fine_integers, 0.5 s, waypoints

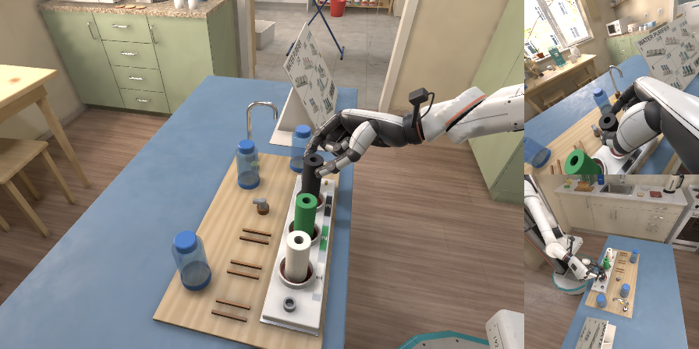R 585 -254 165, 63 46 -62, 59 -81 0, 21, tips 20 38 176, 21 97 178, 9 64 89, -14 61 80, -31 59 73. Base. Camera 543 294 606, 22 -72 -66, -96 -28 -2
58453,-25361,16498,-24829,-8099,-11995,2071,2013,3833,17646,2105,9710,17763,921,6357,8884,-1424,6088,7952,-3111,5945,7252,0,0,0

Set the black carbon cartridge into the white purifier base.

58554,-25266,16453,-24832,-8105,-11991,547,2191,5300,17256,2299,8320,17463,919,6358,8876,-1461,6060,7942,-3012,5851,7317,1,-3,0
